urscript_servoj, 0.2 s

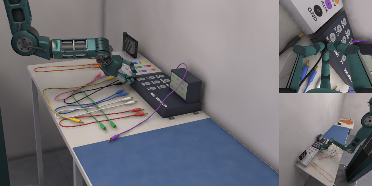R joints 39 0 91 42 -76 24, 482 -199 51, 72 -33 -61, -8 -91 40, 8, tips 0 -11 151, 11 6 151, -11 6 152. Torso joints 779. Base. Camera -589 -1072 677, 71 54 -45, 63 -77 6
servoj([0.6860, -0.0001, 1.5878, 0.7245, -1.3287, 0.4173])
rq_move(242)
set_thumb([0.000, -0.011, 0.151])
set_index([0.011, 0.006, 0.151])
set_middle([-0.011, 0.006, 0.152])
set_torso([0.779])
set_base([0.000, 0.000, 0.0000])

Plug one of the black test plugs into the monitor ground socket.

servoj([0.6873, -0.0033, 1.6099, 0.7204, -1.3468, 0.4319])
rq_move(255)
set_thumb([0.000, 0.002, 0.145])
set_index([-0.005, -0.003, 0.141])
set_middle([0.007, -0.004, 0.141])
